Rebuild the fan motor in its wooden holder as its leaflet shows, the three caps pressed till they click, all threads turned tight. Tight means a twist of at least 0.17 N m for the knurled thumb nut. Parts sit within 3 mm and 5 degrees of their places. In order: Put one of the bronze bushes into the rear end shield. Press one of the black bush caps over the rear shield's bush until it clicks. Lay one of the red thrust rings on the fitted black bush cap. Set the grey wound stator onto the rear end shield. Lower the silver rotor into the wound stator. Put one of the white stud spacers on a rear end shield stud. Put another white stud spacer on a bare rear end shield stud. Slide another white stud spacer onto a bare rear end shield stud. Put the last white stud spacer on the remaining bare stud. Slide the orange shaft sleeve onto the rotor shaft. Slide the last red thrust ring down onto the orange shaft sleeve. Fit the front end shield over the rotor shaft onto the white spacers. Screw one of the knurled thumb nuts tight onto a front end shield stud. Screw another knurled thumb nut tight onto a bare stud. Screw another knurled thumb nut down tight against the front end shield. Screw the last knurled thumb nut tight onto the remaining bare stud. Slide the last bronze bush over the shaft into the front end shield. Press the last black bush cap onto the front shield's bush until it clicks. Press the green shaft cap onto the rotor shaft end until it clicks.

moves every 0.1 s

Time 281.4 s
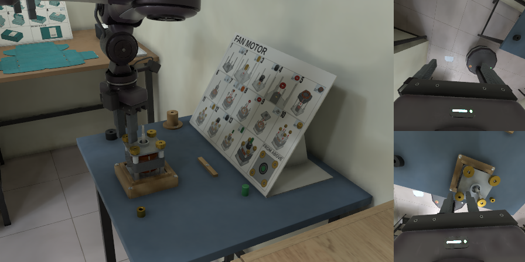C526 R460608459500600500574500433031e490515397 L372559564500600500565500424110e310469527

R500499498
R500499498501500500500
hold
R500500498500500500500
hold
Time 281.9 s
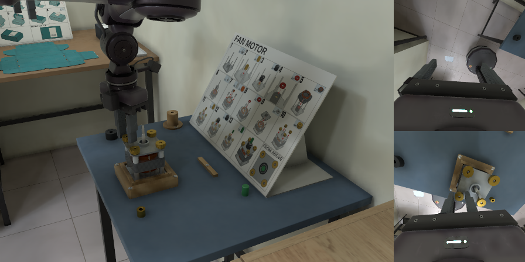C526 R461608459500600500574500433027e490515396 L372559564500600500565500424110e310469527

hold
hold
R499499499500477500500
R499499499500455500500
R500499499500447500500e500489505
R500499499500446500500
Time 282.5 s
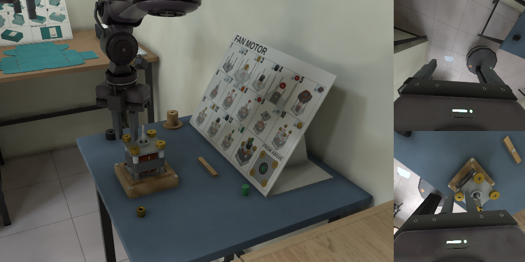C526 R460608459500600500598500481027e490512397 L372559564500600500565500424110e310468527

R500499499500447500500
R499500498500447500500e500490503
R500500498500446500500
R500499499500446500500
R500499499500447500500e499491505
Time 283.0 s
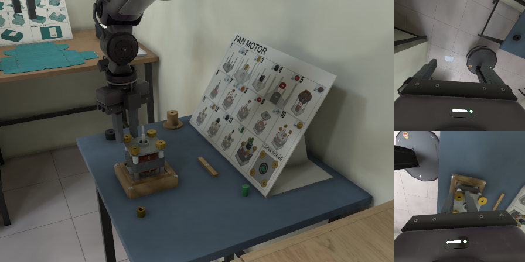C526 R460608459500600500574500567027e489507399 L372559564500600500565500424110e310469527

R500500498500447500500
R500500498500447500500e498487507
R499499499501446500500
R500499499501446500500
R500500499500447500500
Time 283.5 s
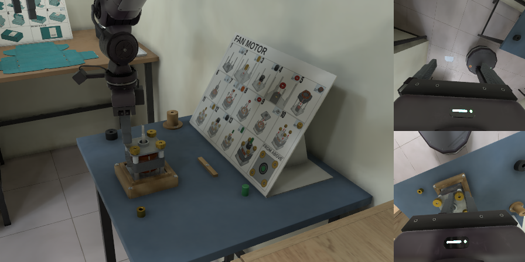C526 R460608459500600500472500596027e489501402 L372559564500600500565500424110e310468527

R500499499500447500500e496488509
R500499499500446500500
R500499498500446500500e499496502
R499499498500447500500
R500500498500447500500e501504499
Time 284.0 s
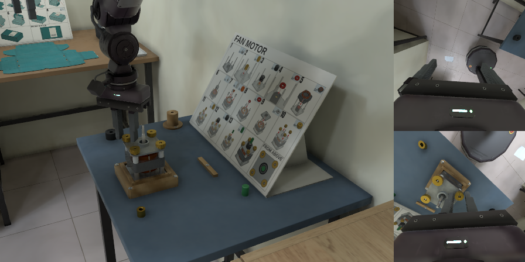C526 R460608459500600500403500526027e487496404 L372559564500600500565500424110e310469527

R500500499500446500500
R500500498500446500500e500502501
R500499499501447500500e500501500
R500500498500447500500e500500501
R500499499500446500500e500502501
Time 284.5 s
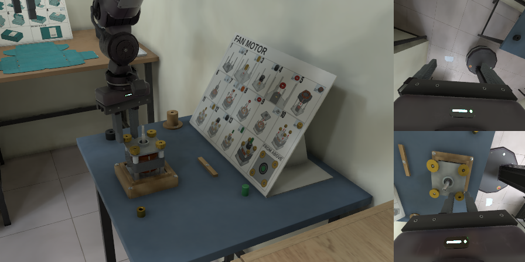C526 R461608459500600500428500431027e488497404 L372559564500600500565500424110e310468527

R500499499500446500500
R500500499500451500500
R499499499500469500500
hold
R500500498
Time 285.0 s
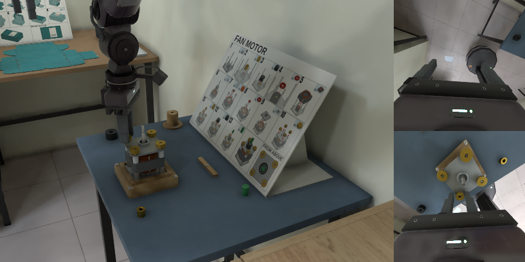C526 R460608459500600500488500401027e487495405 L372559564500600500565500424110e310469527

R500500498500500500473
hold
hold
hold
hold
hold
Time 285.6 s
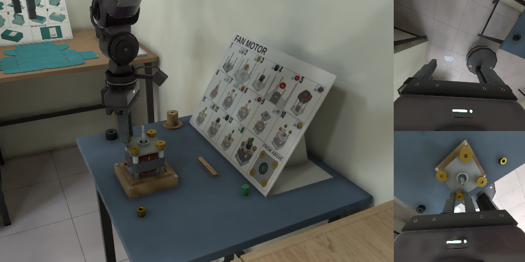C526 R460608459500600500488500401021e487495405 L372559564500600500565500424110e310469527

R500499499500504500500
R500499499501523500500
R500499499501543500500
R500499499500552500500
R500499499500554500500
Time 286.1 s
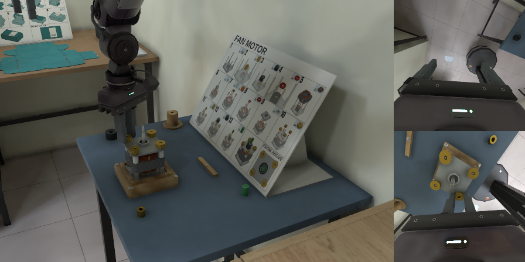C526 R460608459500600500438500422021e488499403 L372559564500600500565500424110e310469527

R500499499501553500500e502510495
R500499499501553500500
R500499499500554500500
R500499499500554500500
R500499499500553500500
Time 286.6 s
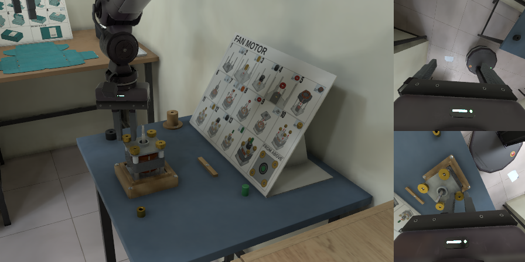C526 R460608459500600500400500502021e489506400 L372559564500600500565500424110e310469527

R500499499500553500500e501509498
R500499499500554500500
R500499499501554500500
R500499499500553500500e500507499
R500499499500553500500
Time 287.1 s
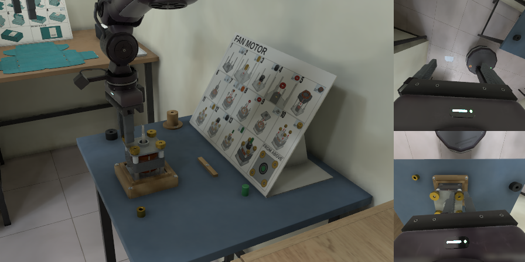C526 R460608459500600500458500591021e490511398 L372559564500600500565500424110e310469527

R500499499500554499500
R500499499500554499500e500502501
R500499499501553500500e499497503
R500499499501553500500
R500499499501554500500e500500500
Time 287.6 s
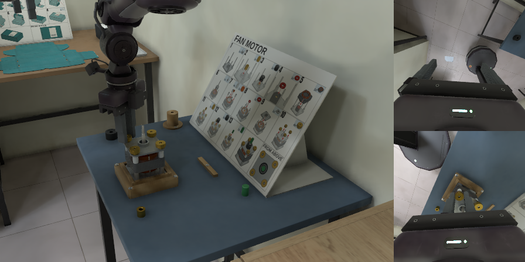C526 R460608459500600500556500583021e490513397 L372559564500600500565500424110e310468527

R500499499500554500500e500496503
R500499499500553500500
R500500499501554500500e500502499
R500499499501554500500e500497501
R500499499500553500500
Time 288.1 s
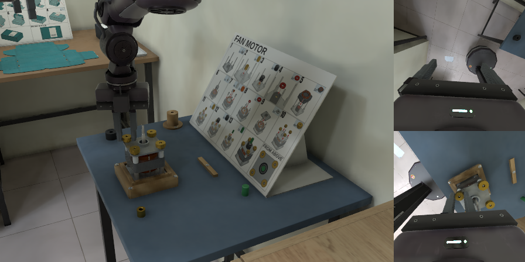C526 R460608459500600500600500495021e490512397 L372559564500600500565500424110e310469527

R500499499500553500500
R500500499501550500510e500506497
R500500499501531500506
R500499499500511500500
hold
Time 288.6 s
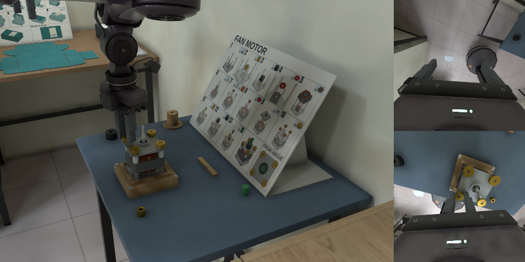C526 R460608459500600500574500433029e490515397 L372559564500600500565500424110e310468527

hold
R500500498
hold
hold
hold
R500500499500477500500
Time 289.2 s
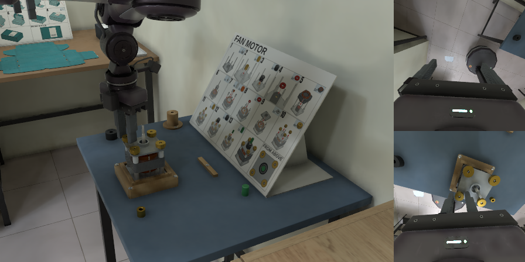C526 R460608459500600500574500433027e490515397 L372559564500600500565500424110e310468527

R500500499500454500500
R500499499500447500500
R500499498500447500500e500490504
R499499498500447500500
R499499499500447500500
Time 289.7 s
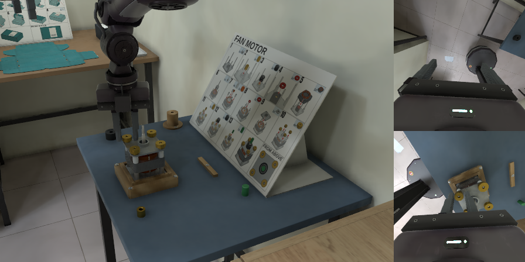C526 R460608459500600500598500521027e490511398 L372559564500600500565500424110e310468527

R500500499500446500500e500490505
R500500499500446500500
R500499498500447500500e499489505
R500499498500447500500
R500499499500446500500
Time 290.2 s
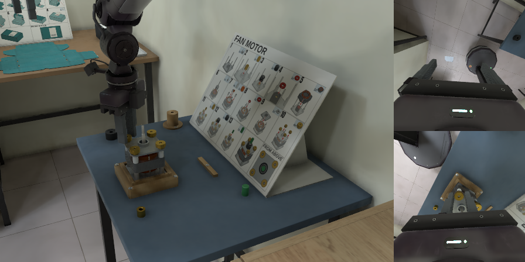C526 R461608459500600500533500595027e489505400 L372559564500600500565500424110e310469527

R499500499500446500500e498489507
R500500498500447500500
R500499499500447500500
R500499499500446500500e498487505
R500499498501446500500
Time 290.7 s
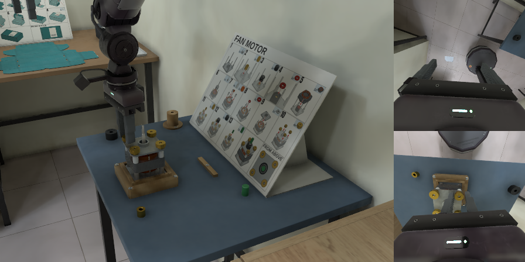C526 R460608459500600500436501577027e488499404 L372559564500600500565500424110e310469527

R500500498500447500500e499496503
R499500499500447500500
R500499499500447500500e500501501
R500499498500446500500
R500500498500446500500e499499502
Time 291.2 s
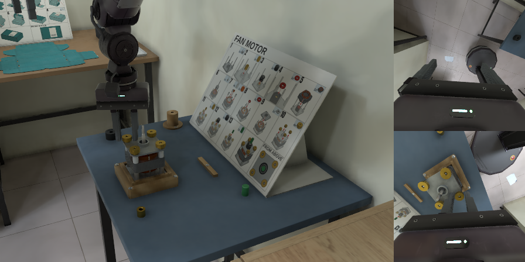C526 R460608459500600500401500485027e488497404 L372559564500600500565500424110e310468527

R500499499500447500500e500503500
R500499499500447500500
R500500498500446500500e501504499
R500500498500446500500
R500500498500451500500
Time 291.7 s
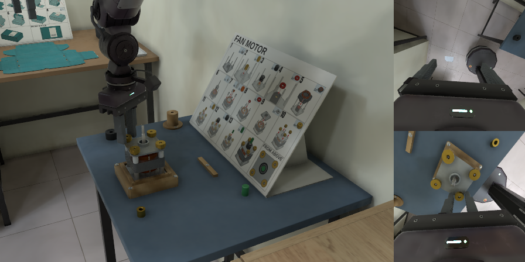C526 R461609459500600500461500408027e488497404 L372559564500600500565500424110e310468527

R499499499500469500500
R499499499
hold
R500499499500500500473
hold
hold
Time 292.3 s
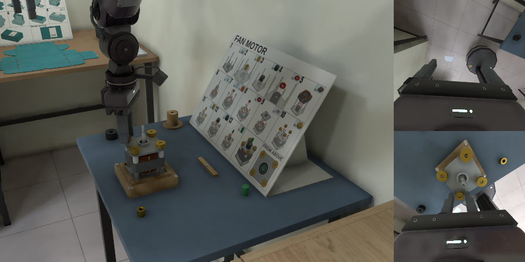C526 R460608459500600500488500401027e487495405 L372559564500600500565500424110e310468527

R500500499
hold
hold
R500500499501504500500
R500500499501522500500
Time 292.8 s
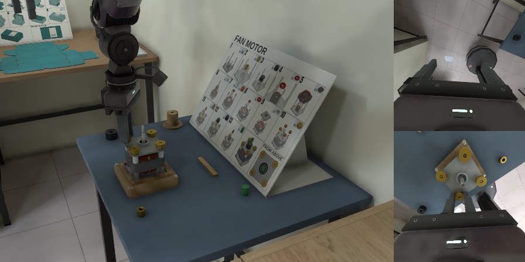C526 R460608459500600500481500402021e487496405 L372559564500600500565500424110e310468527

R500500499500541500500
R500500499500550500500
R500500499500552500500e502509497
R500500499501552500500
R500500499501551500500
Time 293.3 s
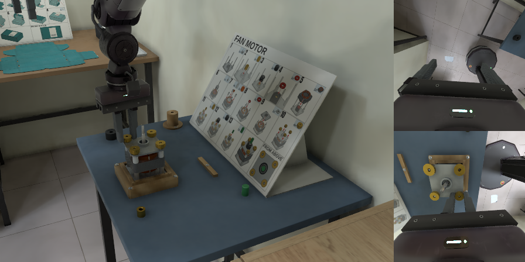C526 R460608459500600500409500458021e489501402 L372559564500600500565500424110e310468527

R500500499500551500500
R500500499500552500500
R500500499501552500500
R500500499501551500500e501509497
R500500499500551500500
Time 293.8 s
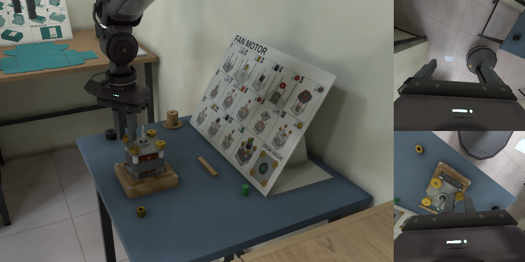C526 R460608459500600500415500552021e490507399 L372559564500600500565500424110e310468527

R500500499500552500500
R500500499500552500500
R500500499500551500500e500508499
R500500499500551500500
R500500499500552500500
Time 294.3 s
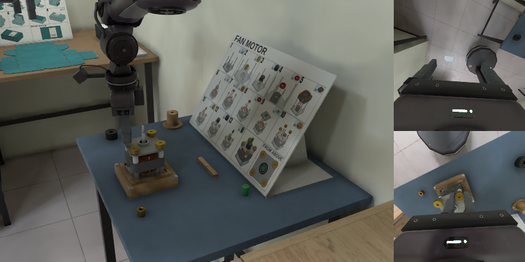C526 R460608459500600500497500600021e490513397 L372559564500600500565500424110e310469527

R500500499500552500500e500500501
R500500499500551500500e500495503
R500500499500551500500
R500500499500552500500e500499501
R500500499500552500500e500497502
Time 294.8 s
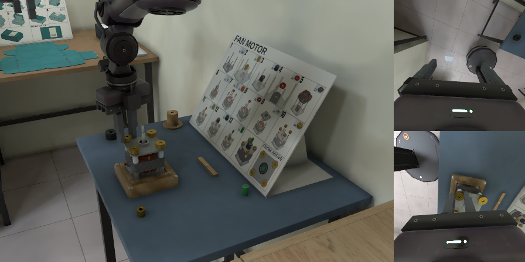C526 R460608459500600500581500558021e490513397 L372559564500600500565500424110e310468527

R500500499500552499500
R500500499500552499500e500500502
R500500498501548500500e500496501
R500500498501530500500
R500500498500511500500
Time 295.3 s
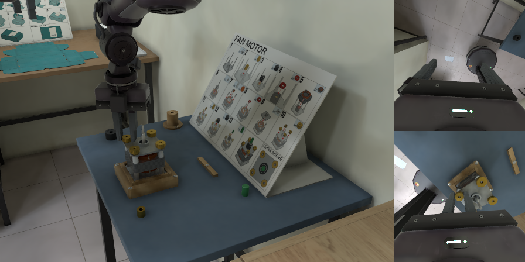C526 R460609459500600500599500487021e490512397 L372559564500600500565500424110e310468527

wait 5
R501500498
hold
hold
R501500498500515500500
R501500498500527500500
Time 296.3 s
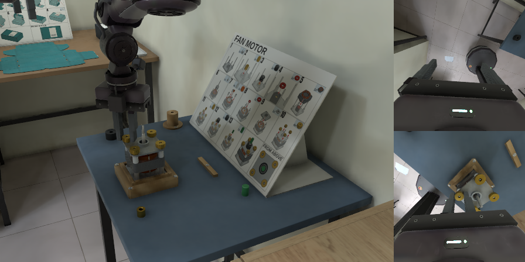C526 R460609459500600500596500472021e490513397 L372559564500600500565500424110e310468527

R501500499500520500500
hold
R501500499
hold
R501500499501503500500
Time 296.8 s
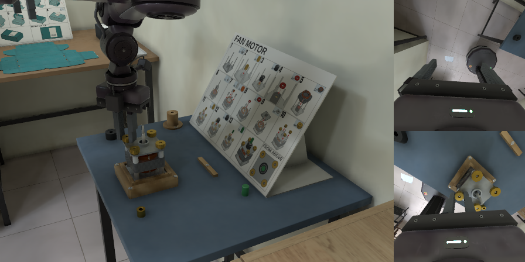C526 R460609459500600500592500461021e490514397 L372559564500600500565500424110e310468527

R501500499501519500500e500501499
R501500499500533499510
R501500499500524499506
R501500498500509500500
R500500498
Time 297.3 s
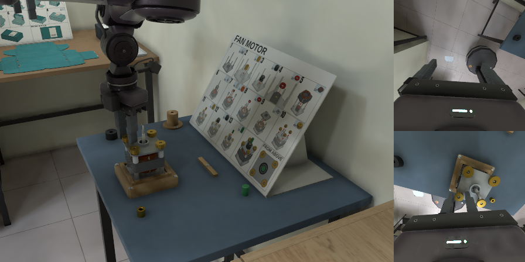C526 R461609459500600500574500433027e490515396 L372559564500600500565500424110e310468527

hold
hold
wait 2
R500490498e501489501
R501482496e502478499
R503481488
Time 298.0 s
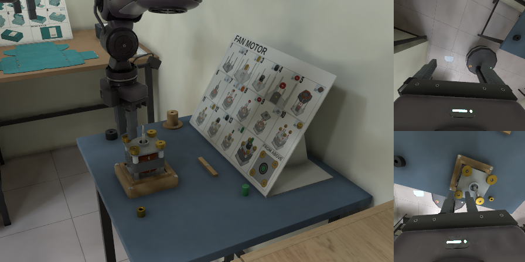C526 R461605459500600500574500433027e490511396 L372559564500600500565500424110e310469527

R506485477500499500509
R511493464500491500500
R515501454500481500500
R515508450500472500500
R514513453500466500500e493500453
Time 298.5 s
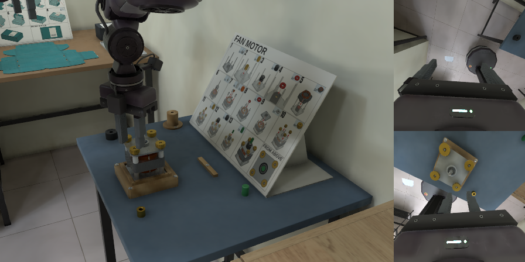C526 R467603439500600500589500455036e489508374 L373559564500600500565500424110e310469527

R511520460500465500500e491501462
R509525468500467500500
R507530477500469500500
R505533484500471499500
R503529490500477499500
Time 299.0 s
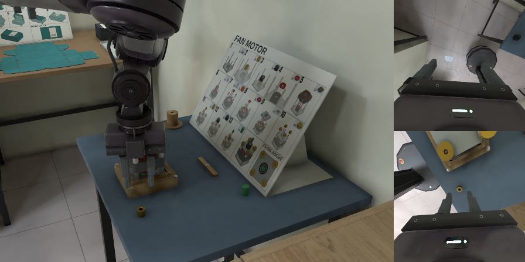C526 R472618423500600500599500514036e485512360 L372559564500600500565500424110e310469527

R501521496500483500500
R500511498500491500500
hold
R499499499
hold
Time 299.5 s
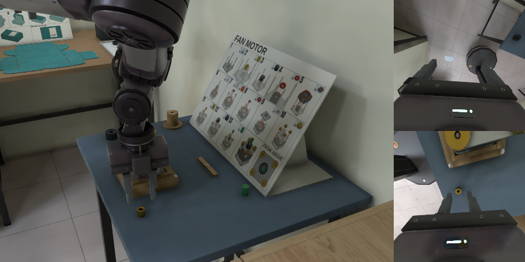C526 R472624422500600500596500529036e486514361 L372559564500600500565500424110e310469527

hold
hold
R499499500
R499499501
hold
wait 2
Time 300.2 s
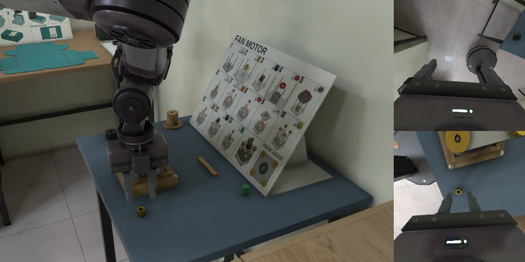C526 R472623423500600500596500529036e486514361 L372559564500600500565500424110e310469527

R499505498
R499511498
R499514499
R499514499
R499511499
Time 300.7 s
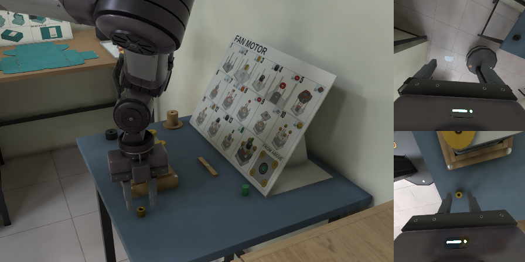C526 R472628422500600500596500529036e486516363 L372559564500600500565500424110e310469527

R499507498
R499503499
Re501499505
hold
R500499499500500500464
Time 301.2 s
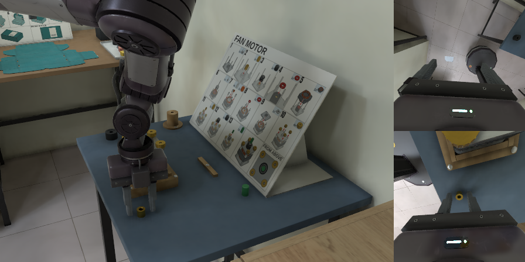C526 R471631422500600500596500529036e487516364 L372559564500600500565500424110e310468527

hold
hold
hold
hold
hold
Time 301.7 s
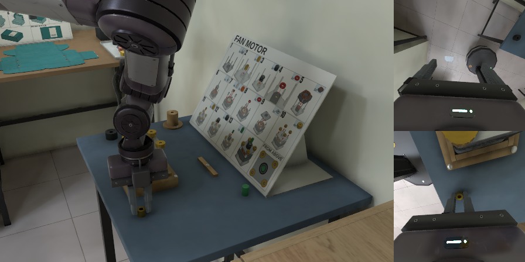C526 R472631422500600500596500529017e487516364 L372559564500600500565500424110e310469527

hold
hold
R500490500
R499479501
R499468505
R499461511
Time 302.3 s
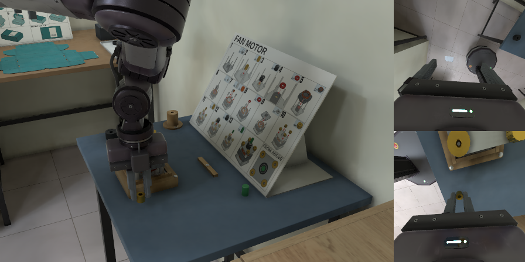C526 R472623423500600500596500529017e486514362 L373559564500600500565500424110e310469527

R499458519e505483512
R498458526
R498460533
R498464537
R498468539e506482537
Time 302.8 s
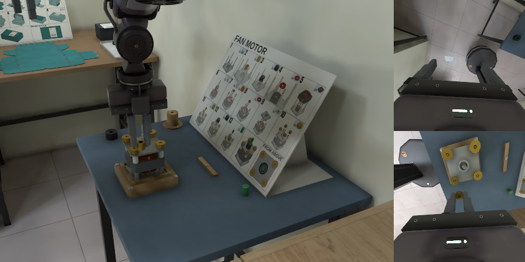C526 R471601439500600500596500529017e489505373 L373559564500600500565500424110e310469527

R497471538e502475541
R498479532e499476537
R498488524e498482527
R499498514e498492519
R500506506e500500510
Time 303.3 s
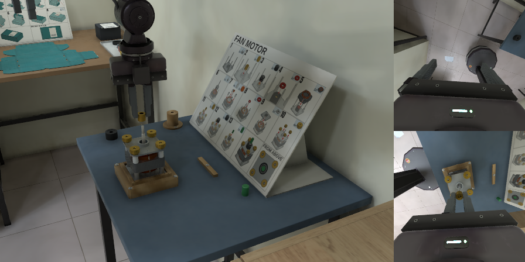C526 R470592456500600500596500529017e489495389 L372559564500600500565500424110e310468527

R501506500
hold
hold
hold
R499503499
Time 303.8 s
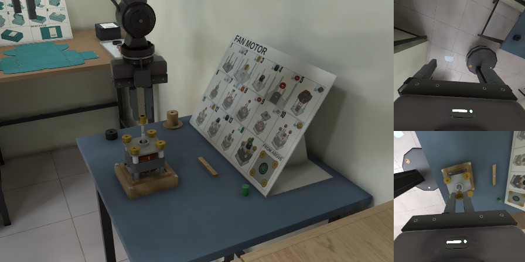C526 R470593456500600500596500529017e489495390 L372559564500600500565500424110e310468527

R499506499
R499507499
R500507499
R500511498
R500516498
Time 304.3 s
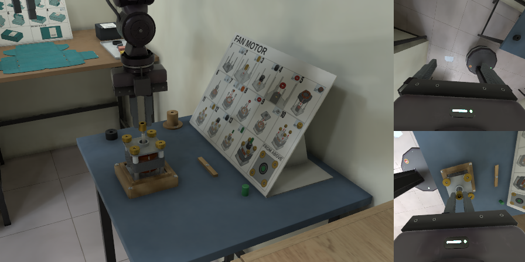C526 R470599456500600500596500529017e490498391 L372559564500600500565500424110e310468527

R500518499
R499516498
R500511499
R499507499
R499506498
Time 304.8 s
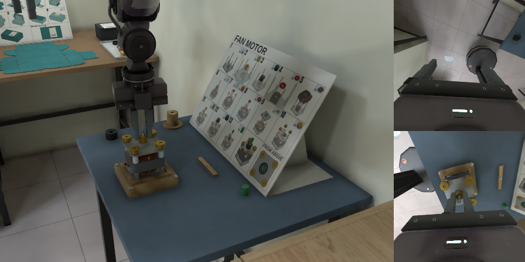C526 R470606456500600500596500529017e490502393 L372559564500600500565500424110e310468527

R500506498500499500513
R500504499
hold
hold
hold
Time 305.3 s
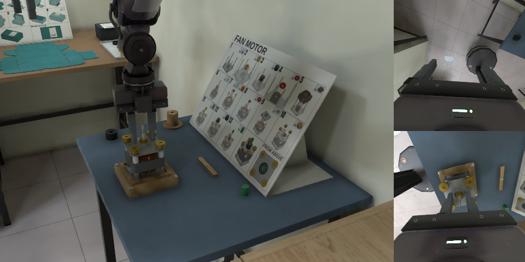C526 R470607456500600500595500530030e490503394 L372559564500600500565500424110e310468527

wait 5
R500500498
hold
hold
hold
R499489498
R499479499
R497476504e499486501
